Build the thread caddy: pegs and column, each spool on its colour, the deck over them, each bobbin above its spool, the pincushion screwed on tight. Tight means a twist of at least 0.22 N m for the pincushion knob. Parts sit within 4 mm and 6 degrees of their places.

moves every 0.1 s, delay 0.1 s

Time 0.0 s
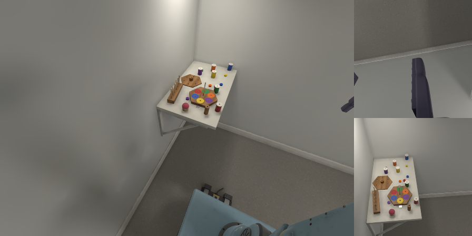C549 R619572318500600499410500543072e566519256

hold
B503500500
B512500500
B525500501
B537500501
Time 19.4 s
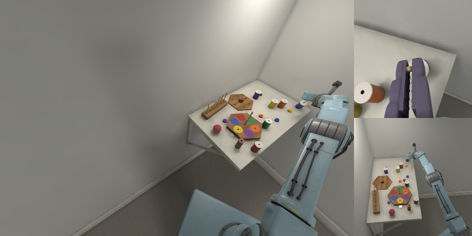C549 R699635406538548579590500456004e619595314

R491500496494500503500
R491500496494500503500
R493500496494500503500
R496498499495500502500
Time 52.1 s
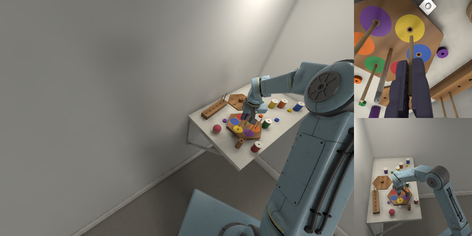C549 R586641365500600500400500502005e576540300

R500506499
R500502500
hold
hold
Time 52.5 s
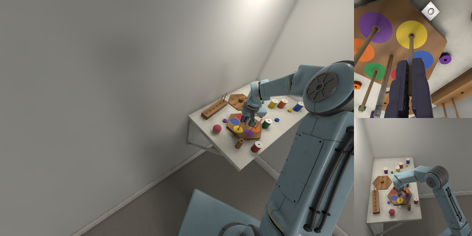C549 R586642365500600500400500502005e576541301

hold
R500502501
R500505501
R500507501
R500508500
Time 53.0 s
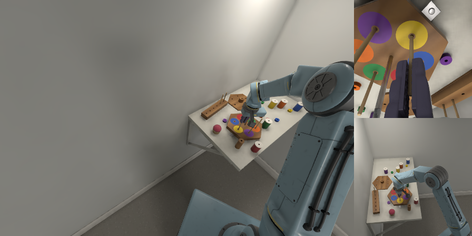C549 R586644365500600500400500502005e576541301

R500509500
R500510500
R500510500
R500510500
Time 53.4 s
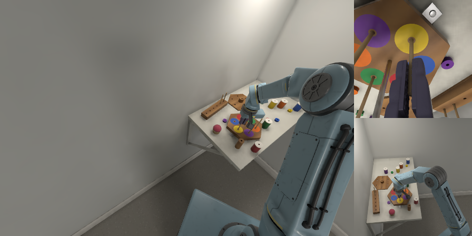C549 R586647365500600500400500502005e577543303

R500508500
R500506500
R500503500500500500500
R500499500
hold
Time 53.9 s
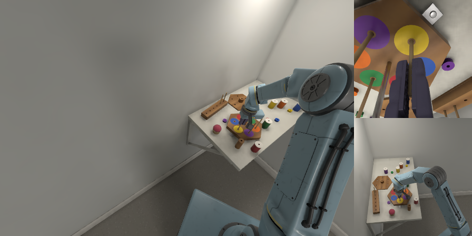C549 R586648365500600501400500502005e577543304

R500498500
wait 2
R500499500500500500510
R500499500500500500508
hold
